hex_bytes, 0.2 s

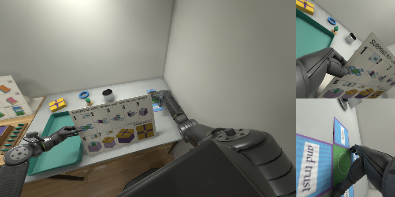R 65 669 581, 19 91 36, -86 -2 51, 81, tips 13 -31 89, 18 110 89, 3 111 91, -11 111 88, -26 104 71. L -358 498 223, 91 25 32, 40 -45 -79, 0, tips 13 -31 104, 18 -42 105, 3 -43 104, -11 -43 103, -22 -45 91. Base. Head -26 49. Camera 665, 0 75 66, 100 0 0

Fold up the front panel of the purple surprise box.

7D368A80D8047A4811000800800800800800800800800800800800800800800800800800800800800800FFF800800800800800800800800800800800800800800800800800800800800
